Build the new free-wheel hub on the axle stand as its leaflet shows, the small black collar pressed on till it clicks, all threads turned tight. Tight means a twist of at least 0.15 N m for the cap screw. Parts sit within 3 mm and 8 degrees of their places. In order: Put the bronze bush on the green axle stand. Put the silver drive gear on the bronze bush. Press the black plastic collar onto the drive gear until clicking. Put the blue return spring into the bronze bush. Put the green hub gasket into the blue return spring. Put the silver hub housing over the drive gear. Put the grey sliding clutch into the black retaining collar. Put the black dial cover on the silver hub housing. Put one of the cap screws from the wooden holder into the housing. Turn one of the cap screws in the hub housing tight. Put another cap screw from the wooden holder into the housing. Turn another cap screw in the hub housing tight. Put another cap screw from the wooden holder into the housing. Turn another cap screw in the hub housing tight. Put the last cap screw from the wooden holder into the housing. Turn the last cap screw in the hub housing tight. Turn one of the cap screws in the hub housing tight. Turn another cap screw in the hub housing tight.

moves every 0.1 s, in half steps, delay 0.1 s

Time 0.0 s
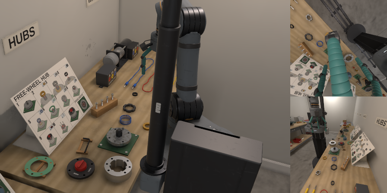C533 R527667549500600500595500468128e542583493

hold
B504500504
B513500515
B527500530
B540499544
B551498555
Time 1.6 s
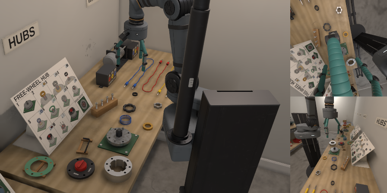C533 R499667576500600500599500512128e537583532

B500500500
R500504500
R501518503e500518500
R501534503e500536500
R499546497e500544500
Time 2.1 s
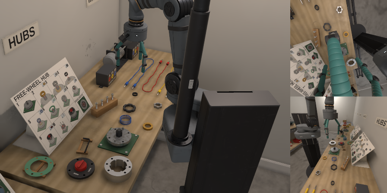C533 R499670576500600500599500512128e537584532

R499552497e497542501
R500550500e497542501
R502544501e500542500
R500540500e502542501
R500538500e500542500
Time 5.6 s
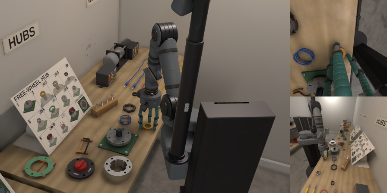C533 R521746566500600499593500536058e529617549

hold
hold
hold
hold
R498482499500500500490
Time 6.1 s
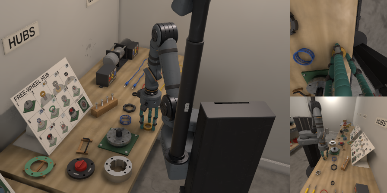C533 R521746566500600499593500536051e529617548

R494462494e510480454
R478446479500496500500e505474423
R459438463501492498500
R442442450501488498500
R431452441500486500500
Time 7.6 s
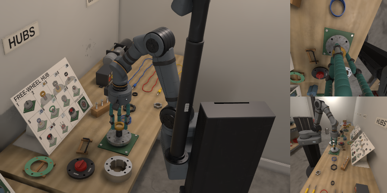C533 R487725536501600500582499558050e521610512

hold
R502500501
hold
hold
R499514502
R497526501
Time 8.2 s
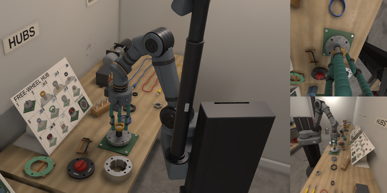C533 R487725536500600500582500557050e521610512

R498526499
R500518500
R501510498499500502500
hold
hold
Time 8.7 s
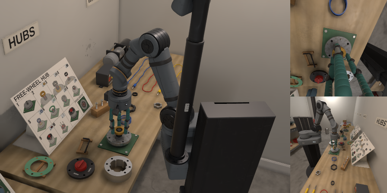C533 R486731536500600500582500557050e517612515

hold
R500510500
R500522500
R500526500
R500522500500500500510
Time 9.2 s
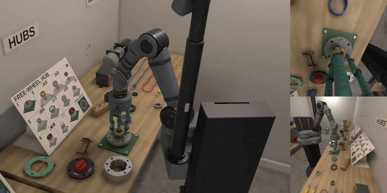C533 R486734536500600500582500557050e515613516

R502514501
hold
hold
hold
hold
R500480500
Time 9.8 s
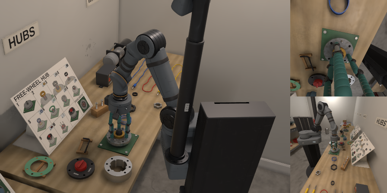C533 R487737536500600500582500558061e514614517

R500458500
R501434503
R505424510
R523446538
R543476567498502499500
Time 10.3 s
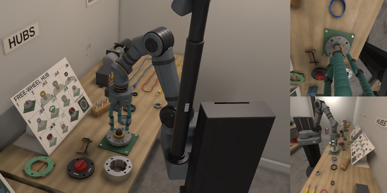C533 R487724537500600500582500558061e522609513

R554502588498504499500
R556516589501504498500
R557520587501504498500
R557520587501504498500
R557520590500504500500
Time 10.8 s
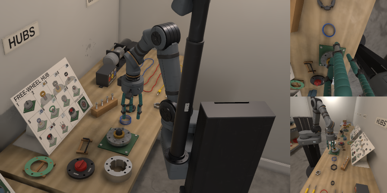C533 R500723558500600500583500555061e527609526

R556520589500504500500
R556518589503504499500
R556518589503504499500
R557520587500504500500e521522569
R556520589500504500500
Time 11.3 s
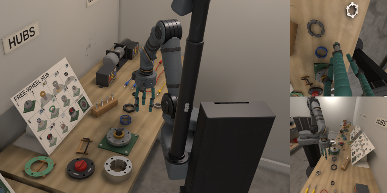C533 R516729582500600500585500552061e532612545

R556520589503504499500
R555520586503504499500
R553520582501504498500
R548520574500504500500
R533524553502502501500
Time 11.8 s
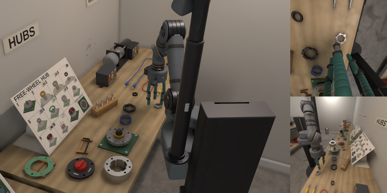C533 R530734605500600499587500549061e539619565

R519524530
R507514511
R501504503
hold
hold
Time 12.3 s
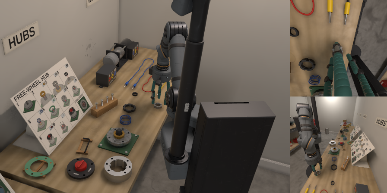C533 R535739614500600499587500548061e542623573

R498514499
R497528498
R497532498500498500500
R497528498500496500478
R498518499
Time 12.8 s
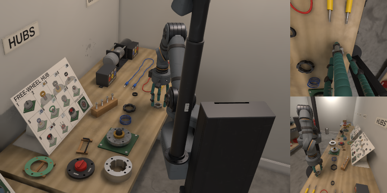C533 R535744613500600499587500549061e542627575

hold
hold
hold
R500500500
hold
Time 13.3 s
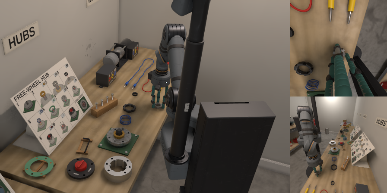C533 R535746613500600500587500550047e541627576

hold
hold
R499480497
R495460492500502500490
R480450468500504500500
R463452442500508500500
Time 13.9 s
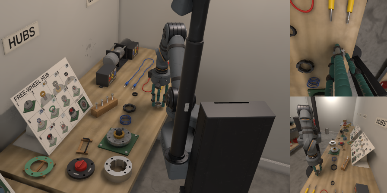C533 R534742613500600500587500549046e542624573

R451462420501510498500
R445474410498510499500
R444482409498510499500
R443484410498512499500
R441482409497512501500
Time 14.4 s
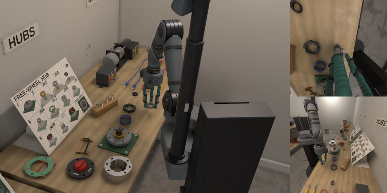C533 R520732590500600501591499541046e533614550

R442480408499510502500
R444482409500510500500
R444482409498510499500
R441482409497510501500
R443482410499512502500
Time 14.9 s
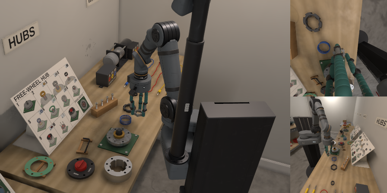C533 R505727565501600500595499531046e527610530

R444482409499512502500e485496425
R444482409500510500500
R446484412500510500500
R452490426500508500500
R470504450497506501500
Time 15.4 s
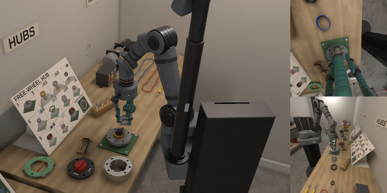C533 R491723543501600501597499522046e524609514

R484516476
R493516493
R498510499
hold
hold
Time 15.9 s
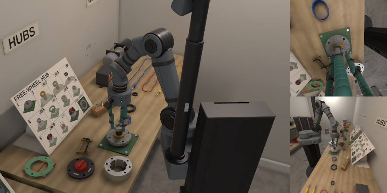C533 R486726536500600500598500520046e520610512

hold
R501510503
R501520503
R499522502
R500516500
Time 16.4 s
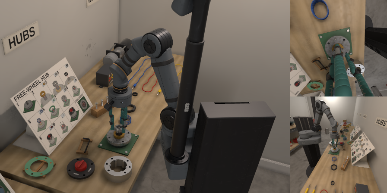C533 R487728536500600500598500520046e519611513

R500508500
hold
R500500500
hold
R500502500
R500510500
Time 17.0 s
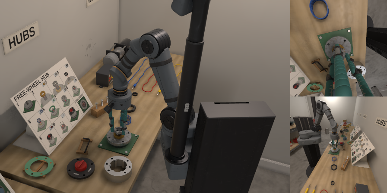C533 R487730536500600500598500520046e518612514

R500516500500500500510
R500512500
hold
hold
hold
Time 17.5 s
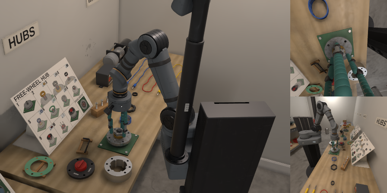C533 R487733536500600500598500520056e516613515

hold
R500482500
R501460503500500500489
R502438513
R505430526
R508458559
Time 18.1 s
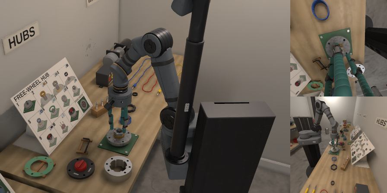C533 R487723538500600500598500520047e523609512

R512494590
R516514607
R516518607
R517520605
R516520604
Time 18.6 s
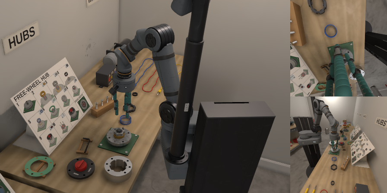C533 R490722560500600499598500520045e522611527

R516520604
R516518604
R516518604
R517520605
R516520604e502540572
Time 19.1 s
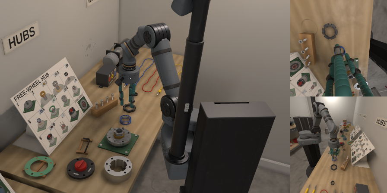C533 R495727590501600499598500520045e521620553

R516520604
R516518604
R516518604
R517520605
R516520604
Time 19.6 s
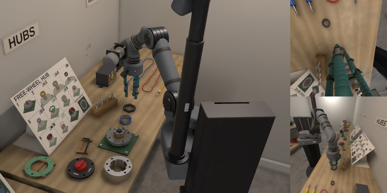C533 R499732615501600499598500520045e522631570

R514520598
R513522588
R508524564
R503524537
R499514513
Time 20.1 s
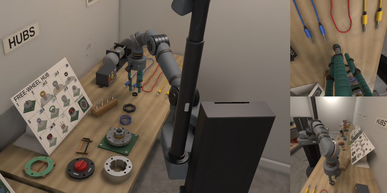C533 R503739640501600499598500520045e527649590

R498504503
hold
hold
R499514497
R497526493
